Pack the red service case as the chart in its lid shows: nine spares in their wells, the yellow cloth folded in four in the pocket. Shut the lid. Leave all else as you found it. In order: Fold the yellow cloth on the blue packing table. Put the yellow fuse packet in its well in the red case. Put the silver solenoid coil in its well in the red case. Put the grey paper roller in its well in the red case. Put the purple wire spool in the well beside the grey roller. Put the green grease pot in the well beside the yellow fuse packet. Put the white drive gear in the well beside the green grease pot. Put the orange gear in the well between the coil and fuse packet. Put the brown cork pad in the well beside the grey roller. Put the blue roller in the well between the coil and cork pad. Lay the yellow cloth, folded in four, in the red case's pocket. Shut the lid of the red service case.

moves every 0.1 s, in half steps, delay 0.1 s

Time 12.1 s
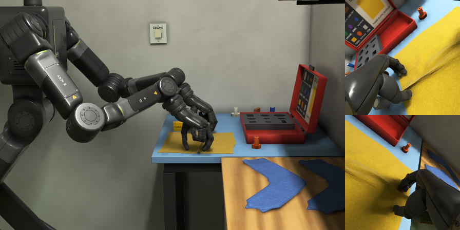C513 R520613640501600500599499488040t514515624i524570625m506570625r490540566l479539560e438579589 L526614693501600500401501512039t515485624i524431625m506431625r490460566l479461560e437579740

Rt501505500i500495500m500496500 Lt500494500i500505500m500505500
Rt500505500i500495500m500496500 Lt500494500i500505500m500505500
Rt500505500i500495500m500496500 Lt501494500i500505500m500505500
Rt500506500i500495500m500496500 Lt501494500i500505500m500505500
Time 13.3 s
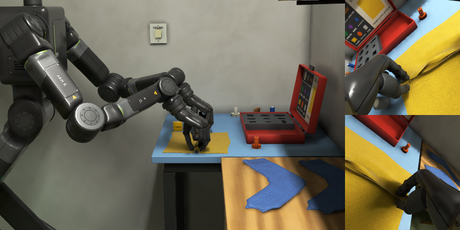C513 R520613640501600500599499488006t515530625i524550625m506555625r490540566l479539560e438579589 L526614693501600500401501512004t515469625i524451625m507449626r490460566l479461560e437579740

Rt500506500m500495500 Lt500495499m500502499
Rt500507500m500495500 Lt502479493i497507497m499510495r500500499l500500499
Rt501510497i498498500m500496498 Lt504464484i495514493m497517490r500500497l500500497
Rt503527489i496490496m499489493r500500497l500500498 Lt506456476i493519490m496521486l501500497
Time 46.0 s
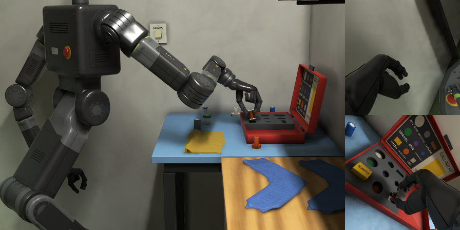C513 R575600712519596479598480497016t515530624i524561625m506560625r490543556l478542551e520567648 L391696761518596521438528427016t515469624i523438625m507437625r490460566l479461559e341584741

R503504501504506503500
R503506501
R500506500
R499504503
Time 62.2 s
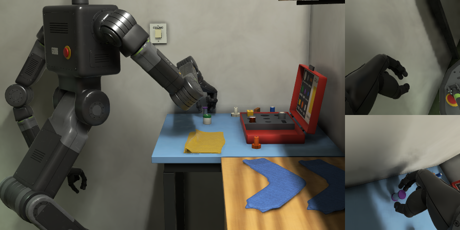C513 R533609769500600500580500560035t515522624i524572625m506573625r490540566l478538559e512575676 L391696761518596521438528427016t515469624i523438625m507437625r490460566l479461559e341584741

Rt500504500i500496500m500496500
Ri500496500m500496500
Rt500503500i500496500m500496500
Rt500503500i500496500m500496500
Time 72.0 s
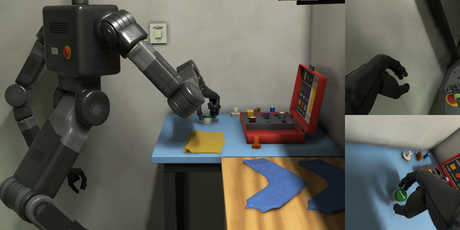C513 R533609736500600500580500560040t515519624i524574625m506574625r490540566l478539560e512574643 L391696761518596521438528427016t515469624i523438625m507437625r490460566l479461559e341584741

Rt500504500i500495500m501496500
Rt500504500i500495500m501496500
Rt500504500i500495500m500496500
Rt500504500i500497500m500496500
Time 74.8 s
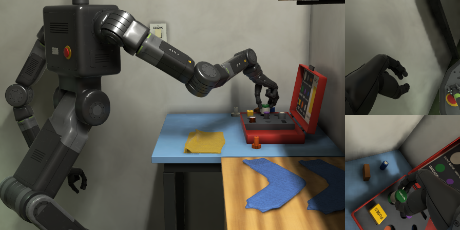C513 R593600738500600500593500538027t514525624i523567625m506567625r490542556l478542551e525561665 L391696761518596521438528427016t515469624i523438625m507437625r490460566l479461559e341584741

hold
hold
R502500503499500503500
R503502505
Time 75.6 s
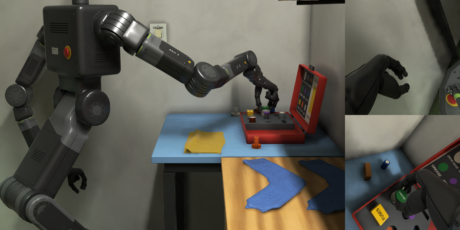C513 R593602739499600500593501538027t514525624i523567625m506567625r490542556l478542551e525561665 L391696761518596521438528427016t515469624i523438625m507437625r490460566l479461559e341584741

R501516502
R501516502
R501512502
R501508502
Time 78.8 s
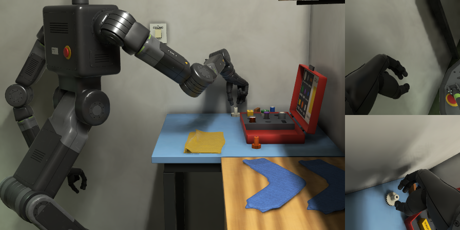C513 R566602769500600500580500560028t515525624i524568626m507568625r490540566l479539559e521564680 L391696761518596521438528427016t515469624i523438625m507437625r490460566l479461559e341584741

hold
hold
R502512499
R502526499
R502538499
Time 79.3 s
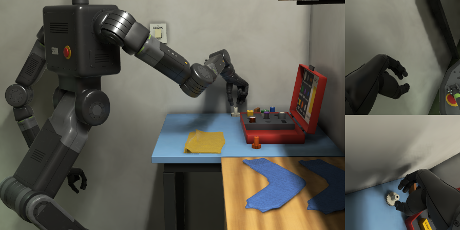C513 R566604768500600500580500560028t515525624i524568626m507568625r490540566l479539559e520565680 L391696761518596521438528427016t515469624i523438625m507437625r490460566l479461559e341584741

R502534499
R502524499
hold
hold
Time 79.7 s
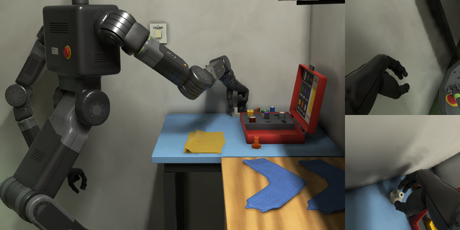C513 R566609768500600500580500560028t515525624i524568626m507568625r490540566l479539559e519566680 L391696761518596521438528427016t515469624i523438625m507437625r490460566l479461559e341584741

Rt500502500i500496500m500498501
Rt500505500i500494500m500496501
Ri500494500m500495500
Rt500505500i500494500m500494500
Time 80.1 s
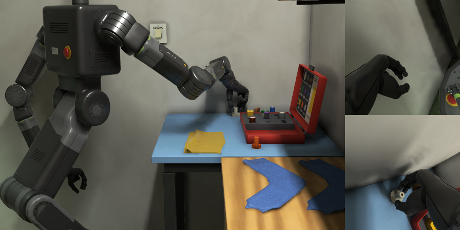C513 R566609768500600500580500560019t515529624i524563626m507565626r490540566l479539559e519566680 L391696761518596521438528427016t515469624i523438625m507437625r490460566l479461559e341584741

Rt500504500i500494500m500494500
Rt500504500i500494500m500494500
Rt500504500i500494500m500494500
Rt500499500i500499500m500494500
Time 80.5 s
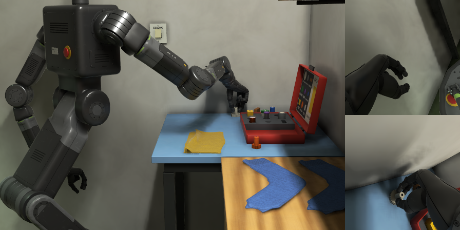C513 R566609768500600500580500560010t515532625i524558626m507558626r490540566l479539559e519566680 L391696761518596521438528427016t515469624i523438625m507437625r490460566l479461559e341584741

Rt500503499i499497499m500498499
Rt501509497i499495498m499498498r501500499l500500499
Rt501512497i499495498r501500497l500500497
R501500502t501510497m500497498r500500497
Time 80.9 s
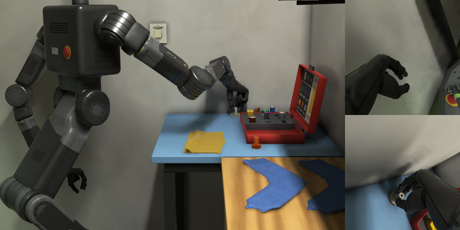C513 R566609768500600500580500560009t515533624i524556626m506557626r490540565l479539559e519566680 L391696761518596521438528427016t515469624i523438625m507437625r490460566l479461559e341584741

R501494502m500496498r500500497l501501497
R501470502i498494498r500500497
R503442501r500500497l501501498
R507420496500502500500
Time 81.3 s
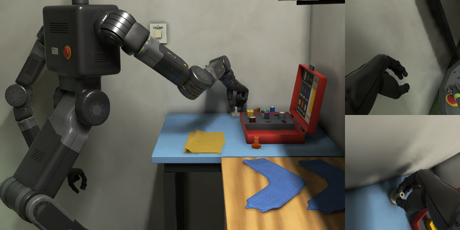C513 R566606768500600500580500560008t515533624i524557626m506557625r490540561l479540555e520565680 L391696761518596521438528427016t515469624i523438625m507437625r490460566l479461559e341584741

R516418488500504500500r500500497l500500498
R544438468500508500500
R570466449500512500500r500501498l500500498
R587490435498516501500
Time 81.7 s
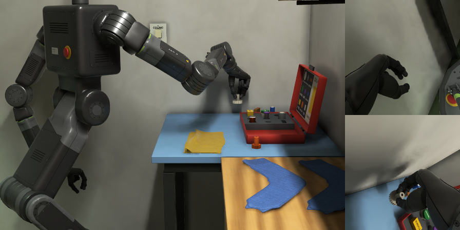C513 R571592765500600500582500557008t515533624i524557626m506557625r490540558l479541553e524560678 L391696761518596521438528427016t515469624i523438625m507437625r490460566l479461559e341584741

R592498432500516500500e522478469
R592500432500516500500r499501499l500501499
R594500431500516500500
R592498432500518500500
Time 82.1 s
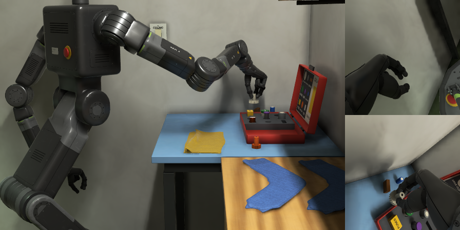C513 R588592752500600500587500549008t515533624i524557626m506557625r490542557l478541551e528556673 L391696761518596521438528427016t515469624i523438625m507437625r490460566l479461559e341584741

R589502434500516500500r500501499
R578512442499514498500t501510498
R563530453499512498500r500501499
R538542474t501511497i499493498
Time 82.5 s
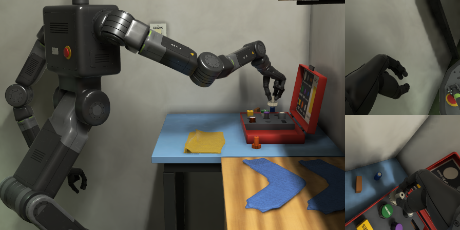C513 R604593740500600500592500540008t514533624i524557626m506557625r490542556l478542551e530553672 L391696761518596521438528427016t515469624i523438625m507437625r490460566l479461559e341584741

R517546490t502512496i499492497m500495498
R501532502
hold
hold
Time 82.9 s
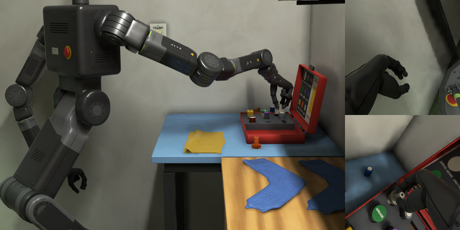C513 R608601737500600500593500538007t514534624i525556626m506557625r490543556l478542551e529554673 L391696761518596521438528427016t515469624i523438625m507437625r490460566l479461559e341584741

R500500500
hold
hold
R501502502501500497500
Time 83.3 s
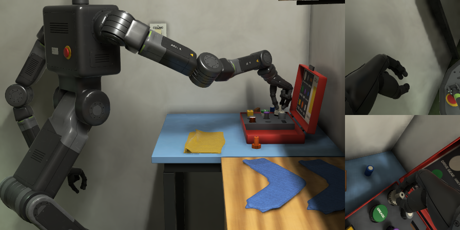C513 R608601737500600500593500537007t514534624i525556626m506557625r490543556l478542551e529554673 L391696761518596521438528427016t515469624i523438625m507437625r490460566l479461559e341584741

R501504502
R501508502501500497500
R501510502
R499514503
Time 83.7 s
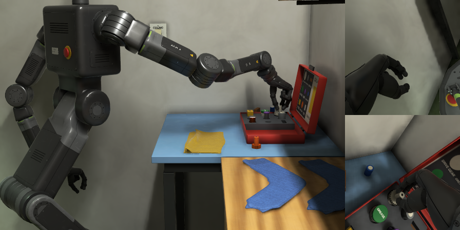C513 R608602737502600500593498537007t514534624i525556626m506557625r490543556l478542551e528555673 L391696761518596521438528427016t515469624i523438625m507437625r490460566l479461559e341584741

R499516503
R500516500
R500514500
R501510502
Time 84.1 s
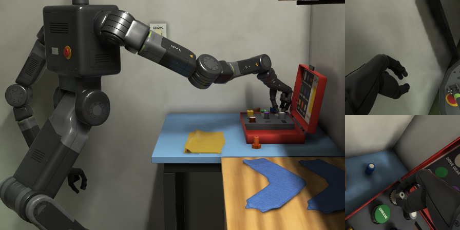C513 R608605737502600500593498537007t514534624i525556626m506557625r490543556l478542551e528556674 L391696761518596521438528427016t515469624i523438625m507437625r490460566l479461559e341584741

R501506502
R501502502
hold
hold
hold
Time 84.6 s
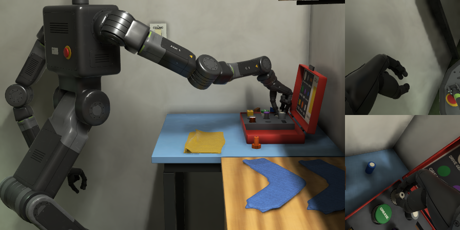C513 R608606737502600500593498537009t514533624i525557626m507557625r490543556l478542551e528556674 L391696761518596521438528427016t515469624i523438625m507437625r490460566l479461559e341584741

Rt502509497i498494498m500496498
Rt501503499i499498499m500499499
Rt500499500i500501500m500501500
Rt500499500i500501500m500501500
Rt500498500i500502500m500502500
Rt500498500i500502500m500503500
Rt500495500i500507500m500507500r500499501l500499501
Rt501497500r500497503l500500503
Rt501499500i499505500r500498506l500499503
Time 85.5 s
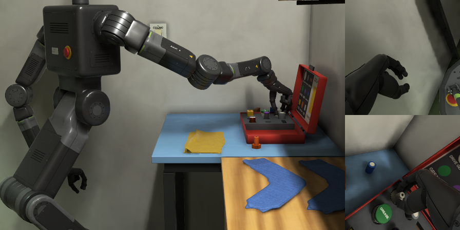C513 R608606737502600500593498537019t514529624i525562626m507563625r490542557l478541552e528556674 L391696761518596521438528427016t515469624i523438625m507437625r490460566l479461559e341584741

Rl501498506
R501494502t500499500i499502500m500502500r500500503
R500466500t500497500i500503500m500503500r500500502l500500503
R497438495r500500502l500500502
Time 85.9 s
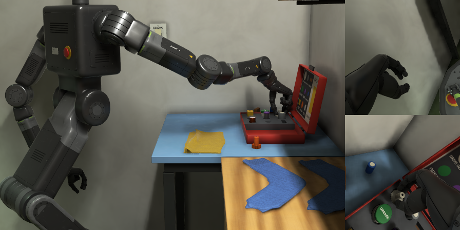C513 R608606738502600500593498538023t515528624i524566626m507566625r490540562l479539558e528556674 L391696761518596521438528427016t515469624i523438625m507437625r490460566l479461559e341584741

R486436462500506500500r500500502
R468458424500514500500r500500502e501512403
R456482394500518500500r500500502
R451492385501518502500
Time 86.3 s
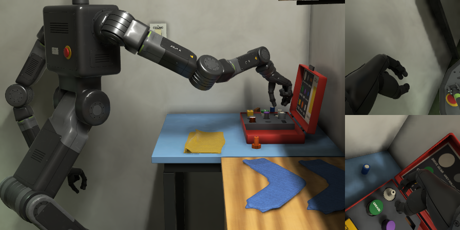C513 R604595729502600500595498532027t515526624i524568626m507568625r490540565l478539559e528557658 L391696761518596521438528427016t515469624i523438625m507437625r490460566l479461559e341584741

R451500381499520503500
R451502381499520503500
R450502383499520503500
R450500383499520503500
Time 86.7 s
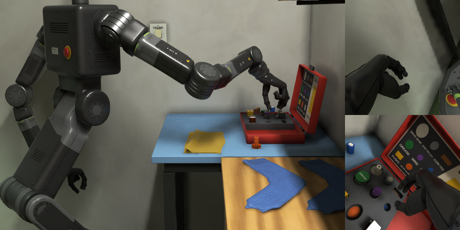C513 R594595703502600501598498519027t515525624i524568626m507568625r490540566l478539559e523558635 L391696761518596521438528427016t515469624i523438625m507437625r490460566l479461559e341584741

R451500381499520503500
R451502381499520503500e461444382
R451502381499520503500
R452500382499520503500
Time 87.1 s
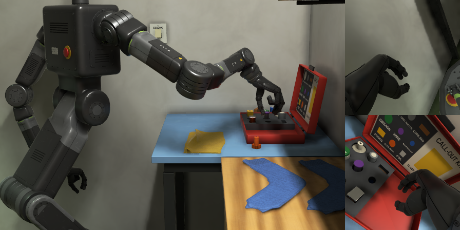C513 R585595683501600501600499507027t515525624i524568626m507568625r490540566l478539559e515549613 L391696761518596521438528427016t515469624i523438625m507437625r490460566l479461559e341584741

R459498399498518501500e478366412
R464496417498514501500
R470498430498512501500e514294480
R464500424499512503500e515284514
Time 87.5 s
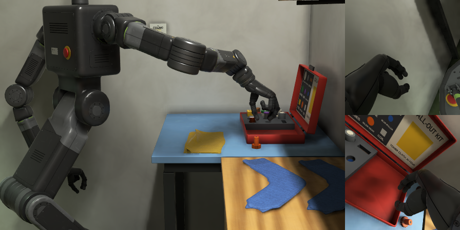C513 R578595664501600500600499496027t515525624i524568626m507568625r490540566l478539559e513520601 L391696761518596521438528427016t515469624i523438625m507437625r490460566l479461559e341584741

R459504406499516503500e503320526
R464518412501516502500
R477538439501512502500
R491540475
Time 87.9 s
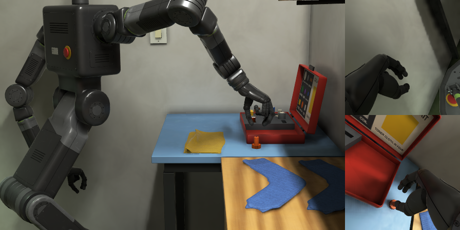C513 R570597649500600500599500488027t515525624i524568626m507568625r490540566l478539559e513497603 L391696761518596522438528427016t515469624i523438625m507437625r490460566l479461559e341584741

R498522492
hold
hold
hold
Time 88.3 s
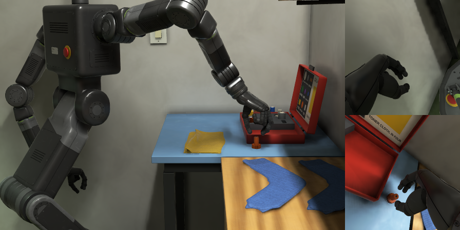C513 R570602646499600500599501486027t515525624i524568626m507568625r490540566l478539559e513499603 L392696761518596521438528427016t515469624i523438625m507437625r490460566l479461559e341584741

hold
R502512503
R502526503
R500536504
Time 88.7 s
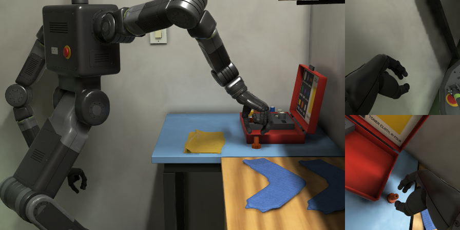C513 R570603646500600500599500486027t515525624i524568626m507568625r490540566l478539559e513502602 L391696761518596521438528427016t515469624i523438625m507437625r490460566l479461559e341584741

R500534504
R500522504499500498500
hold
hold
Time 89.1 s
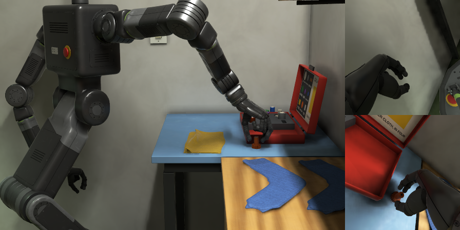C513 R570609646500600500599500486027t515525624i524568626m507568625r490540566l478539559e513508601 L391696761518596521438528427016t515469624i523438625m507437625r490460566l479461559e341584741

Rt500502500i500496500m500497500
Rt500504500i500494500m500495500
Rt500504500i500494500m500495500
Rt500504500i500493500m500495500
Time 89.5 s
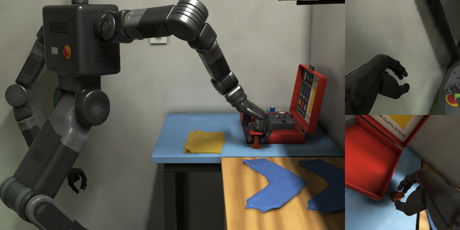C513 R570609647500600500599500486021t515528624i524564626m507564625r490540566l478539559e513508601 L391696761518596521438528427016t515469624i523438625m507437625r490460566l479461559e341584741

Rt500504500i500494500m500495500
Ri500493499m500495500
Rt500504500i500493499m500495500
Rt500499500i499499500m500495500
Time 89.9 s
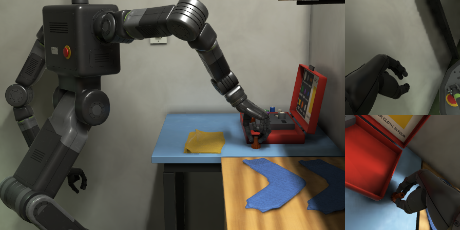C513 R570609647500600500599500486011t515531624i524556626m507558625r490540566l478539559e513508601 L391696761518596521438528427016t515469624i523438625m507437625r490460566l479461559e341584741

Rm500494500
Rt501506499i499497499m500499499
Rt501512497i499494498m499498498r500500497l500500498
Rt501509498i500496499m499500499l501500497
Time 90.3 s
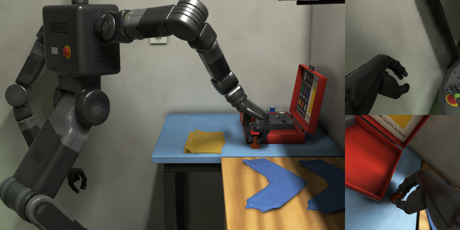C513 R570609647500600500599500486009t515531625i524555626m507556626r490540566l478539559e513508601 L391696761518596521438528427016t515469624i523438625m507437625r490460566l479461559e341584741

R501494502m500498498r500500497
R501468502t501508498i499495498m500497498r500500497l501501498
R500438504i498494498r500500497l500500498
R502414515t501509498r500500497l500500498
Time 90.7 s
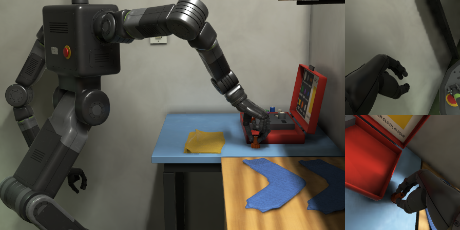C513 R570606646500600500599500486008t515532624i524555626m506556625r490540562l479540556e513502602 L392696761518596522438528427016t515469624i523438625m507437625r490460566l479461559e341584741

R502414531500498500500r500500497l500500498
R507438565500494500500e504480511
R509470594501490502500r500501498l500501498e515550503
R508496596499490503500e517608490
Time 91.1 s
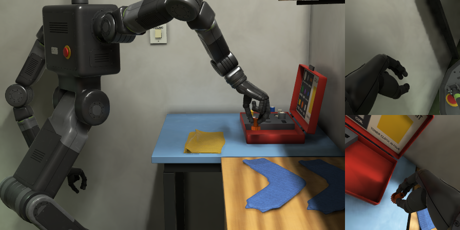C513 R571592657500600500599500489008t514533624i524556626m506556625r490540558l479540553e514498604 L391696761518596521438528427016t515469624i523438625m507437625r490460566l479461559e341584741

R509500577500492500500r500501499e498658476
R508498560r500501499l500501499e478698481
R507500565502496499500e477704508
R507498586500492500500t502510497i499493497r499501499e497680552
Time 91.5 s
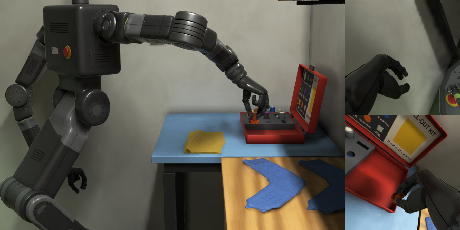C513 R572592668500600500600500493008t514533624i524556626m506556625r490541557l478541552e512532601 L392696761518596522438528427016t515469624i523438625m507437625r490460566l479461559e341584741

R509500610500488500500t502511496i498492497m500496498r499501499
R513500626500488500500t502508498i499494498m500497499r500501499
R513498628500488500500
R511498625499488498500r500501500
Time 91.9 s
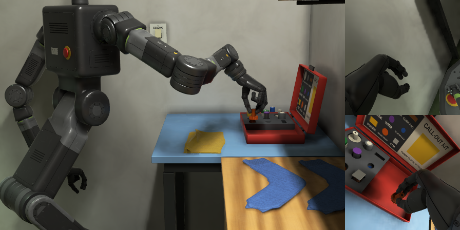C513 R574592687500600500600500499008t515532624i524555626m506556625r490542556l478542551e516555619 L391696761518596521438528427016t515469624i523438625m507437625r490460566l479461559e341584741

R510498623499488498500
R511498620500490500500
R512500619500490500500
R511512609502490499500
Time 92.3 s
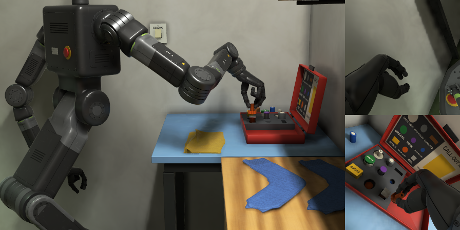C513 R576592713499600499600501508008t515532624i524555626m506556625r490543556l478542551e522562641 L391696761518596521438528427016t515469624i523438625m507437625r490460566l479461559e341584741

R508528592502490499500
R505542554t502510497i498493497
R503548521t502511497
R502534503t502512496i498492497m500496498
